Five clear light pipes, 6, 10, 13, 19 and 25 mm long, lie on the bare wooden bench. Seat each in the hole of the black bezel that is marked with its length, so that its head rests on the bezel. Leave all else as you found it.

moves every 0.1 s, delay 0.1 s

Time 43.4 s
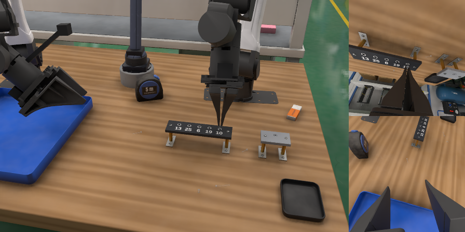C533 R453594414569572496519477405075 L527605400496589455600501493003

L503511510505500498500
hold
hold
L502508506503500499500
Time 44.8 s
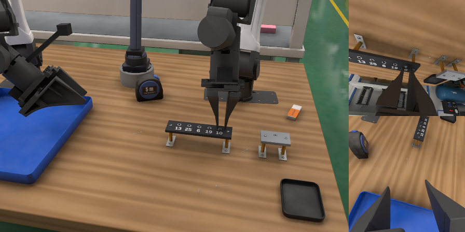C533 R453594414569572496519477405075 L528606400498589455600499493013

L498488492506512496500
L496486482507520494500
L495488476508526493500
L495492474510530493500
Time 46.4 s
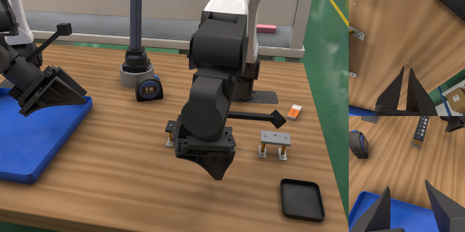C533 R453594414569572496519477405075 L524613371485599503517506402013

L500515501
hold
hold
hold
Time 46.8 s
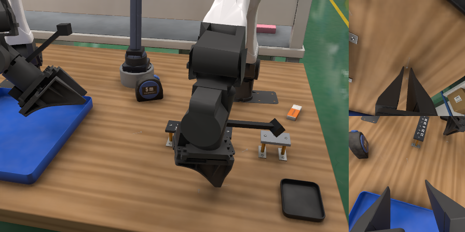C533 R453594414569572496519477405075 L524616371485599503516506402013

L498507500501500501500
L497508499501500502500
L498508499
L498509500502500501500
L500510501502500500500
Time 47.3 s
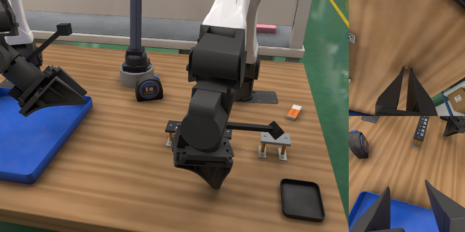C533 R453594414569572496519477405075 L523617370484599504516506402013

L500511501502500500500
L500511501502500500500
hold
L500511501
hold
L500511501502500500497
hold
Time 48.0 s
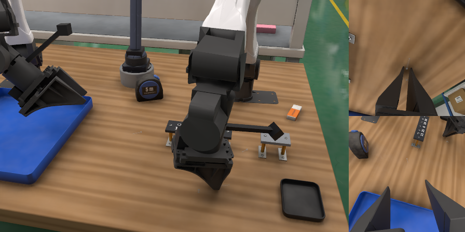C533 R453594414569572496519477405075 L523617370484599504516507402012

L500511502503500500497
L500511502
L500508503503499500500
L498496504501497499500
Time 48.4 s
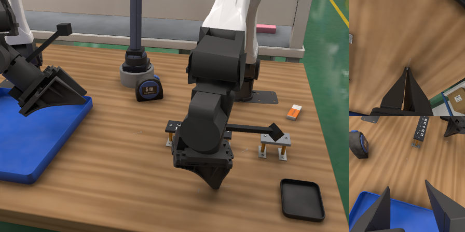C533 R453594414569572496519477405075 L523617370484599503516506401004

L495482505500492498500
L492474509500482497500
L486470512498473496500
L484477514497468496500
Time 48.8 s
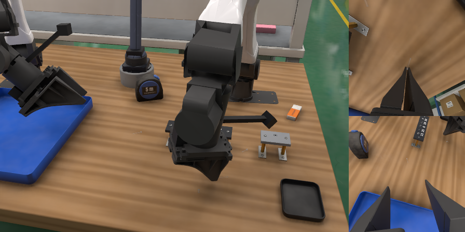C533 R453594414569572496519477405075 L521613373487599504533508406004

L485485516497466496500
L487492518498466496500
L487497521498465496500
L487499521498465497500
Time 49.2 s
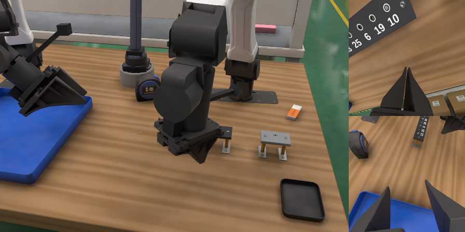C533 R453594414569572496519477405075 L515609380493600498572504431004

L488499519497466498500
L488499517496469498500
L489499515495472499500
L491499511496479499500
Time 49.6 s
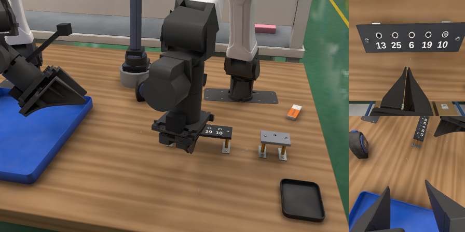C533 R453594414569572496519477405075 L511610387498600494595500469004

L495498506497486500500
L497498503497492500500
hold
hold
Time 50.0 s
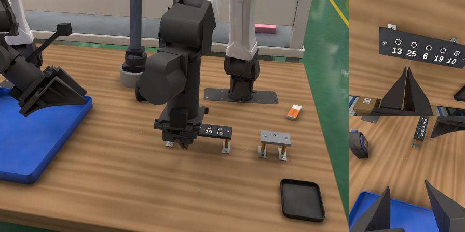C533 R453594414569572496519477405075 L509610390500600491599499486004

L499498499
hold
L500498502
L500498505
L501498509
L502498510
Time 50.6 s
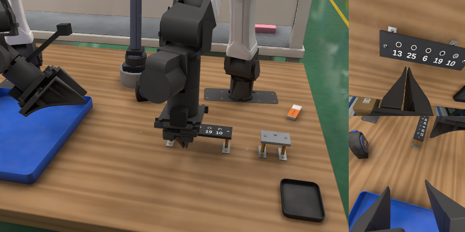C533 R453594414569572496519477405075 L509610391500600492599499486004

L502498510
L501497507
L499493504
L499489502
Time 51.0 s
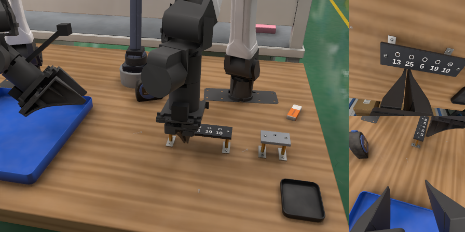C533 R453594414569572496519477405075 L510610395500600491599499486004

L500486501499500500500
L501483499
L501480498
L501477498
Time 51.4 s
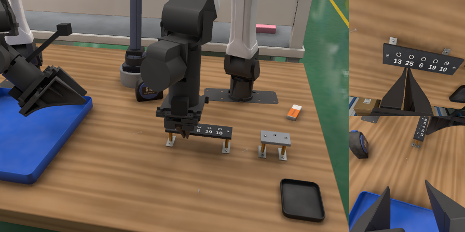C533 R453594414569572496519477405075 L510607396500600492599499486004

L501477500497500500500
L501479503494500500500
L504486510486500502500
L505493519479501504500
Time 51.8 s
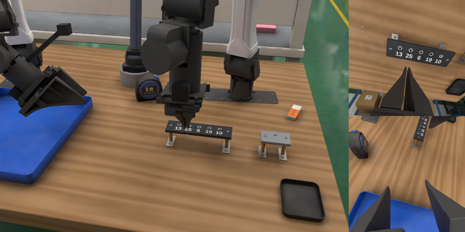C533 R453594414569572496519477405075 L510600396499599488599499486004

L506499522479500504500
L505501516484500504500
L504502508491499502500
hold
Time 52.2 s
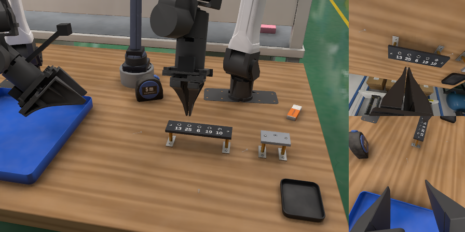C533 R453594414569572496519477405075 L511599402493593464599501485004

L501500501498499500500
hold
hold
L499501501506500502497
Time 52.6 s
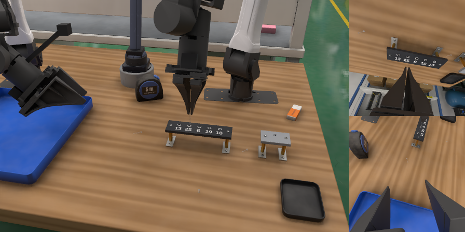C533 R453594414569572496519477405075 L512599403493592462599501486004

L499501501513500503500
L498500500512501502500
L499499498505500501505
hold
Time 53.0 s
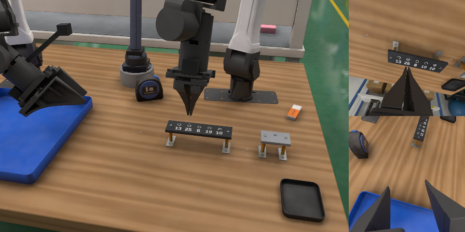C533 R453594414569572496519477405075 L512600404491596473599505486003

hold
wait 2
L501499498499494500500
L501499496498488500500
L501499497498489500500
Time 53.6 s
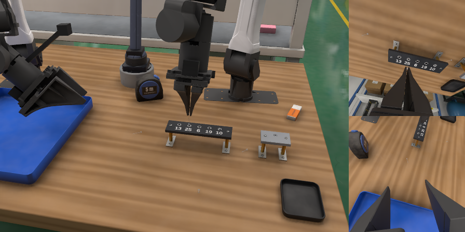C533 R453594414569572496519477405075 L512600404492596472599505490003

L501499498
hold
L501499499
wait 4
L501502500500500499500
L500504500501501499500
L501505500502501498500
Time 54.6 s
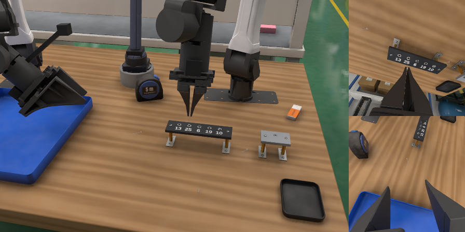C533 R453594414569572496519477405075 L512600403494596471600505497003

L501506500
L501505500
L501505501502501499500
L504509504503500497500
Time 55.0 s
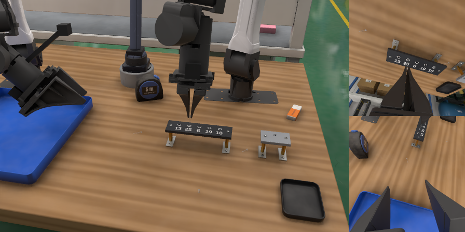C533 R453594414569572496519477405075 L512601403495596473600504496003

L505511507505500497500
L507510508
L506509508504500497500
hold
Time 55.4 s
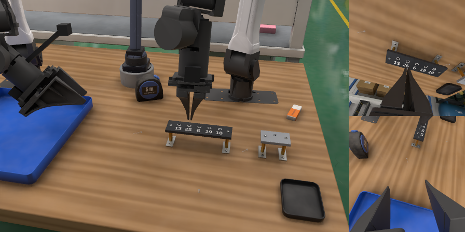C533 R453594414569572496519477405075 L512602403496596474600504497003

hold
L503509505502500498500
L500512503501500499500
L501514502
L501514503501500498510
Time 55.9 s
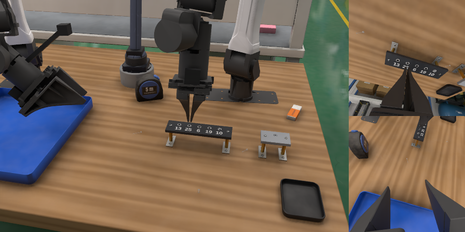C533 R453594414569572496519477405075 L512604404496596473600504497003

hold
L502507503
hold
hold
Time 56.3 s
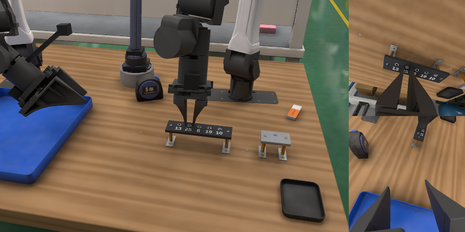C533 R453594414569572496519477405075 L512606404496596474600503497013

hold
R500497499494496502500
R500494498488492504500
R499492496481487506500
R500490495476484507500
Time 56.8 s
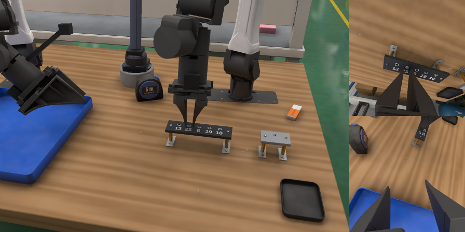C533 R453594414567574494526469408075 L512606404496596474600503497013

R501489493472481509500
R501489490469480510500
R500489490468479511500
R499489492469479511500
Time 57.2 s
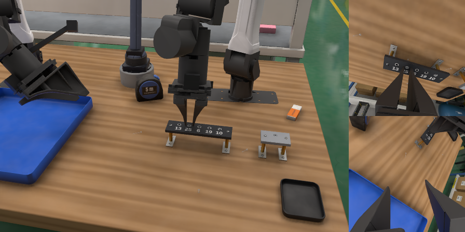C533 R453592412561578483551445434075 L512606404496596474600503497013

R500489492469479512500
R500489492469479512500
R499491494469478513500
R498494495471479513500
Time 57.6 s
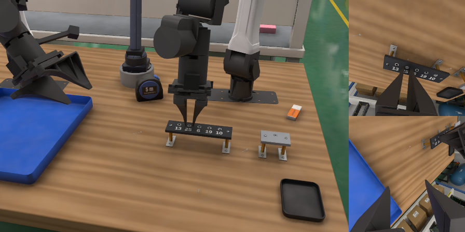C533 R452591411555578471575438475075 L512606404496596474600503497013

R498493494471480514500
R498493494470480515500
R498494496471481515500
R498496496472482516500
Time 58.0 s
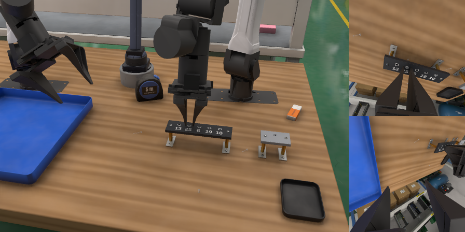C533 R452588408551573455586453520075 L512606404496596474600503497013

R498495496472483517500
R498493496472483517500
R498493496476486515500
R499495497480489512500 L501504502
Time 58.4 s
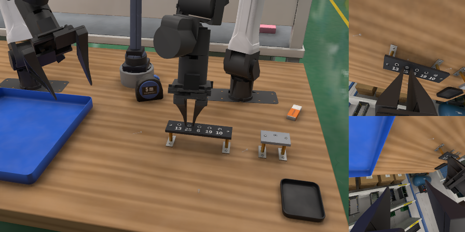C533 R451586407548565442584485552075 L512606404496596474600503497013

R499497498487494507500 L498499502501503499500
L493494503502509499500
L484491505504519498500
L475491506504529497500
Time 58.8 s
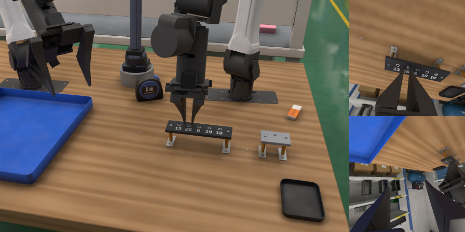C533 R451585406547561436581499559075 L510605405495597476599502489013

L470494509504535497500
L469497511505538497500
L469500512505538497500
L468502512505538497500
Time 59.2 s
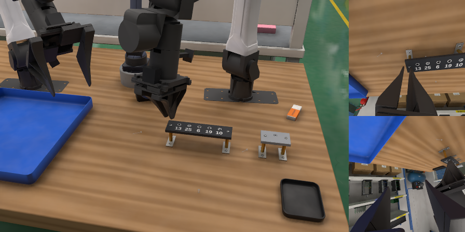C533 R451585406547561436581499559075 L499603408490598484584500445013

L467507512504538498500
L468514511504537499500
L477525511504530499500
L484532509503522499500
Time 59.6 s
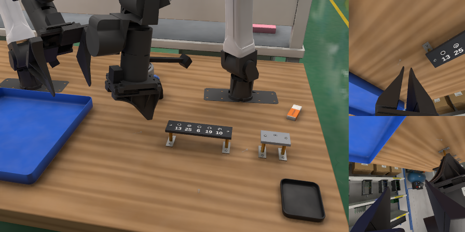C533 R451585406547561436581499559075 L488607412488599495548502412013

L491529506502512500500
L497522505
L500514504
L501509504501502499500
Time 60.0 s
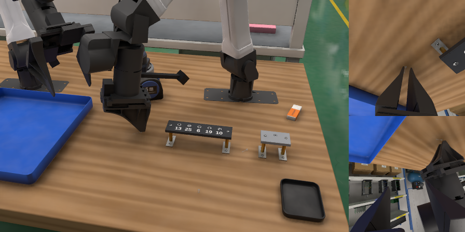C533 R451585406547561436581499559075 L485615413487599498535503406013

hold
hold
L497506502502501501500
L494507502502501502500
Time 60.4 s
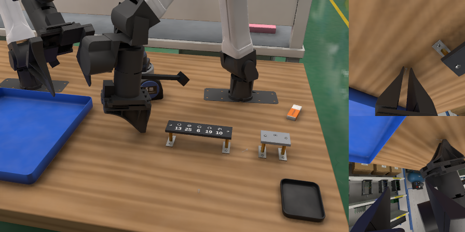C533 R451585406547561436581499559075 L485616414487599498535503406013

L495507502
L498507501501500500500
L500508502502500499500
L500508503
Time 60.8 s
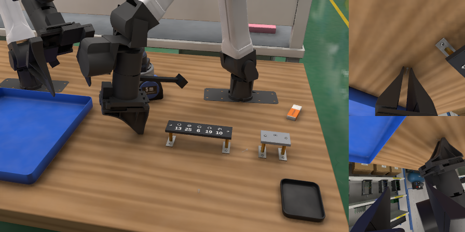C533 R451585406547561436581499559075 L484617414486599499535504406013

L500508503502501498500
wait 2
L499501500500500501500
L498494499499500502500
L499493499498500501500
L502494498498500500500
L503499499499500498500
L503503501501500497500
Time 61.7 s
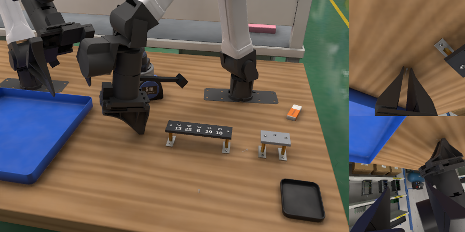C533 R451585406547561436581499559075 L485617413487599498535503406013

L504506501501500497500
L503507502
L503507501501500497500
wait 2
L503507501501500497497
L503507501501500497496
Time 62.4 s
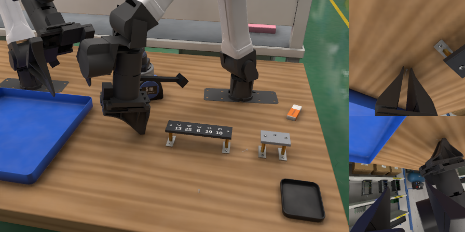C533 R451585406547561436581499559075 L485617414488599499535503406013

hold
L503507500501500497497
hold
hold
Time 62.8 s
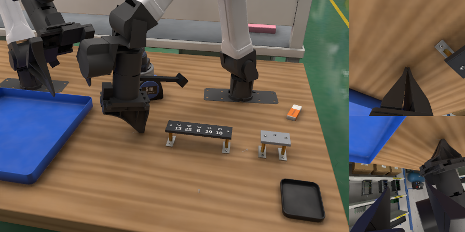C533 R451585406547561436581499559075 L485617414488599499535504406003

L503504500500500498500
L501487499500500500500
L498467498499501501496
L497446496497500502500
L499435494496496502500
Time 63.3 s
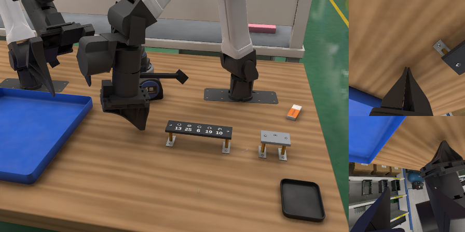C533 R451585406547561436581499559075 L485613414490599500535504406003

L509439496496488502509
L520453500495480502500
L531471502495472502500
L536486501494468502509
